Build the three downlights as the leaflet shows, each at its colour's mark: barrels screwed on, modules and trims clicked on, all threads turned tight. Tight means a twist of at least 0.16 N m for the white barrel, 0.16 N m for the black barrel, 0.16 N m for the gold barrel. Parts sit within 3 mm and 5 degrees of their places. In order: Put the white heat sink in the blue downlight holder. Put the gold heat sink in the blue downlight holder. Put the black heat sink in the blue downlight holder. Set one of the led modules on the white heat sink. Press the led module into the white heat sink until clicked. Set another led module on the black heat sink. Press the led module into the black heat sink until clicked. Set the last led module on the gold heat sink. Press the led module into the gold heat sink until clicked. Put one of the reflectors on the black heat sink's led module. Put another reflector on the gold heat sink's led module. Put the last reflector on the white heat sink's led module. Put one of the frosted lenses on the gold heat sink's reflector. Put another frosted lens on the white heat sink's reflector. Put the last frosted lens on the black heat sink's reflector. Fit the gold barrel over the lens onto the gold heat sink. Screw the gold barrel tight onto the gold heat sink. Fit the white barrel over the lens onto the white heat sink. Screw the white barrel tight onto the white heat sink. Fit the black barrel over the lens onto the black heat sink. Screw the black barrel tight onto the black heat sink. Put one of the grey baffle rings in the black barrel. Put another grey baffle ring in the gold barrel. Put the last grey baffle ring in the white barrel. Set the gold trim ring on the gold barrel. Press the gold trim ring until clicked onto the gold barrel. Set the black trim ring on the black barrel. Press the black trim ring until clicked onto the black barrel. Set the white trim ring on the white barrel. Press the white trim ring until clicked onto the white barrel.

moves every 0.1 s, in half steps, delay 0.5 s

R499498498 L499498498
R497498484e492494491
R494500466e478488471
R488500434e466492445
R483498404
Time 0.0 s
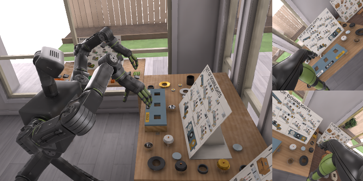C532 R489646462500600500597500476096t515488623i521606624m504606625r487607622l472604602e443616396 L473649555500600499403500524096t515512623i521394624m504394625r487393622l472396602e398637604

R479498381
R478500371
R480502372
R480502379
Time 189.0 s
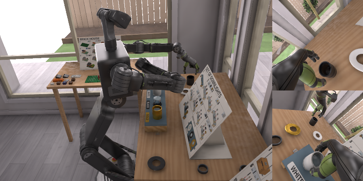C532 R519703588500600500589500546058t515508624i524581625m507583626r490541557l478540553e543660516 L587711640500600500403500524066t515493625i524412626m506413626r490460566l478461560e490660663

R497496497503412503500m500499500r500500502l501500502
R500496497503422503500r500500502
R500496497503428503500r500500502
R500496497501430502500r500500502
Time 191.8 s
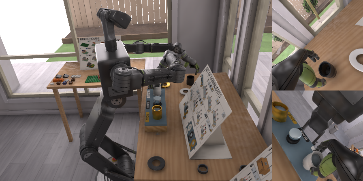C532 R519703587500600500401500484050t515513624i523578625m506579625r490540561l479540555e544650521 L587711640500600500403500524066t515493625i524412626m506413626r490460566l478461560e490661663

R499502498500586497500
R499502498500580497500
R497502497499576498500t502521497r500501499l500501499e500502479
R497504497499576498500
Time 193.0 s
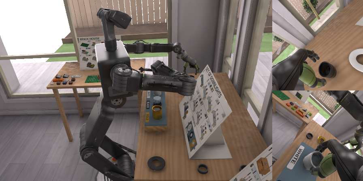C532 R518703588499600500528500596050t515513624i523578625m506579625r490543556l478542551e549653497 L587711640500600500403500524066t515493625i524412626m506413626r490460566l478461560e490660663

R497500497499536498500t500498500i500503500m500503500e490492538
R497500497499468498500t501496500i500505500m500505500
R498500494499420498500t501495500i500507500m500505500r500499502l500499502
R498498494500398500500t500497500i500505500r500498506l500498505e538454412
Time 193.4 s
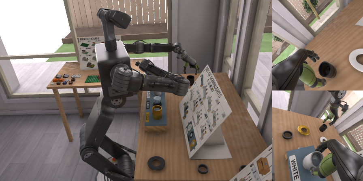C532 R519703588499600501589501546051t515512624i523578625m506579625r490543556l478542551e542663515 L587711640500600500403500524066t515493625i524412626m506413626r490460566l478461560e490660663

R498498494498388501500t500499500r500498504l500499504
R497498497498386501500t500501500r500497504
R497498497501396502500r500498504l501499503e516448436
R497496497501410502500e512434465
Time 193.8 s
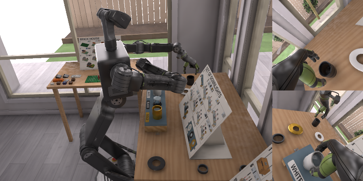C532 R518704588500600500584500555060t515508624i523583625m506584625r490543556l478541551e544659514 L587711640500600500403500524066t515493625i524412626m506413626r490460566l478461560e490660663

R499496496501418502500l501499503
R500496497501424502500r500500502
R503498497501430502500l500500502
R502496499501432502500r500501501
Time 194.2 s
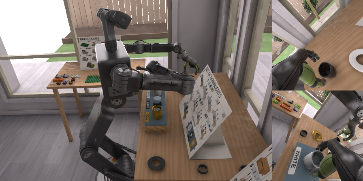C532 R518704587500600499519501598063t515508624i523585625m506586625r490540562l478540556e550649497 L587711640500600500403500524066t515493625i524412626m506413626r490460566l478461560e490661663

R499496498501426502500r500501501e493556519
R497496497501414502500e486584533
R498498494501406502500
R499498496501396502500
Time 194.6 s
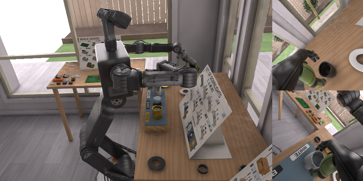C532 R518703587500600499464501593062t515508624i523585625m506586625r490539565l479539559e551639496 L587711640500600500403500524066t515493625i524412626m506413626r490460566l478461560e490660663

R499498498500390500500
R499498498500386500500e474490604
R500496497499388498500t500505500i500495500m500495500
R502496496499400498500
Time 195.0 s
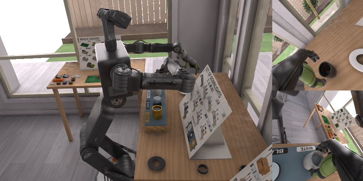C532 R518703587500600500417500556062t515508624i523585625m506586625r490540566l479539560e549651502 L587711640500600500403500524066t515493625i524412626m506413626r490460566l478461560e490660663

R500498497499426498500t500505500i500495500m500495500
R500500497500490497500t499499500i500495500m500495500e496490514
R499500496499554496500t499499500i500495500m500495500
R500500494499592496500i500499500m500498500
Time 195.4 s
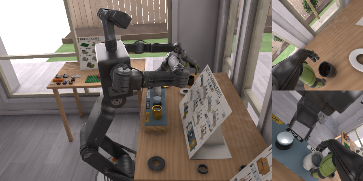C532 R519703587499600501403499478061t515509624i523584625m506585625r490540566l479539560e543651523 L587712640500600500403500524066t515493625i524412626m506413626r490460566l478461560e490660663

R497500497500608497500t500509500i500498500m500497499r500500499l500500499e529514411
R499500498502614499500t501517498i499494499m500493498r500500497l501500497
R500500500502612499500t501522497i499491498m500490497
R498500501500602500500m500489497r500500497l501501497e516488420
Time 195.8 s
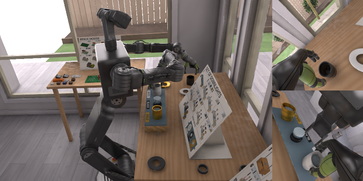C532 R518703587500600500406500466054t515510624i524578626m506580626r490540566l479539560e542649525 L587711640500600500403500524066t515493625i524412626m506413626r490460566l478461560e490661663

R497500500502594499500t501520497i499489498m499486497r500500497l501500497e514462440
R500500500500586497500i499489499
R500500500502580499500r500500497l500500498
R500500497502576499500e499506477
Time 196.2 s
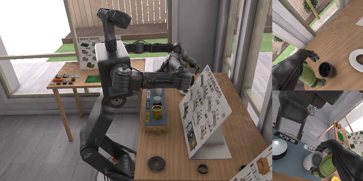C532 R518703587500600500410500544051t515513624i524578625m507580625r490540564l479539558e548652506 L587711640500600500403500524066t515493625i524412626m506413626r490460566l478461560e490660663

R500500497502576499500m500488498r500500497l500500498
R500500497502580499500
R499500498499582498500r499501498l500501498
R500500500499590498500
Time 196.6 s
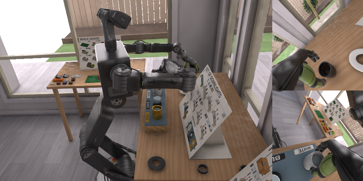C532 R518703588500600499455501589050t516513624i524577625m506579625r491540560l479539555e550644496 L587711640500600500403500524066t515493625i524412626m506413626r490460566l478461560e490660663

R500500500500604497500
R500500500500612497500r500501499l500501499
R500500500500612497500t500519497i499491498m500489497
R500498497499606498500t500508499i500496499m500495499
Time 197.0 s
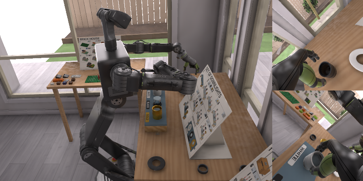C532 R518703588500600500511500599050t515513624i524577625m506579625r490540558l479539552e549650495 L587711640500600500403500524066t515493625i524412626m506413626r490460566l478461560e490660663

R500498497499592498500t501500500i500501500m500501500r500499501l500499501e464524584
R497498497499536498500t501498500i500503500m500503500e491488539
R497498497499468498500t500496500i500505500m500505500
R498498494498420501500t500495500i500508500m500505500r500500502l501500502
